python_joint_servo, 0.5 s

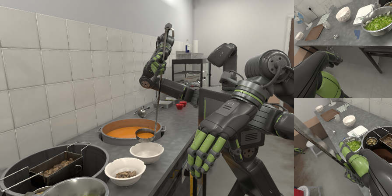R joints 111 30 -47 108 100 -90 108, 338 11 457, -19 75 -63, 97 6 -22, 0, tips 62 98 79, 22 35 64, 5 37 70, -11 38 76, -29 43 46. L joints 115 84 -76 104 89 -92 21, 411 434 289, 0 0 -100, -100 0 0, 96, tips 15 12 123, 21 -106 124, 4 -106 125, -13 -107 122, -28 -104 102. Torso joints 442. Camera 667 768 510, -29 -94 -19, -95 31 -3
right.servo_j([1.939, 0.529, -0.814, 1.878, 1.747, -1.569, 1.883])
right.gripper.move(0.000)
right.move_thumb(0.062, 0.098, 0.079)
right.move_index(0.022, 0.035, 0.064)
right.move_middle(0.005, 0.037, 0.070)
right.move_ring(-0.011, 0.038, 0.076)
right.move_little(-0.029, 0.043, 0.046)
left.servo_j([2.012, 1.460, -1.334, 1.824, 1.556, -1.610, 0.361])
left.gripper.move(0.096)
left.move_thumb(0.015, 0.012, 0.123)
left.move_index(0.021, -0.106, 0.124)
left.move_middle(0.004, -0.106, 0.125)
left.move_ring(-0.013, -0.107, 0.122)
left.move_little(-0.028, -0.104, 0.102)
torso.move(0.442)

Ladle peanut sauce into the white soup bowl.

right.servo_j([2.041, 0.287, -1.010, 1.824, 1.665, -1.643, 1.929])
right.move_thumb(0.065, 0.096, 0.080)
right.move_index(0.022, 0.037, 0.061)
right.move_middle(0.005, 0.039, 0.067)
right.move_ring(-0.012, 0.039, 0.073)
left.servo_j([2.012, 1.460, -1.334, 1.823, 1.557, -1.610, 0.360])
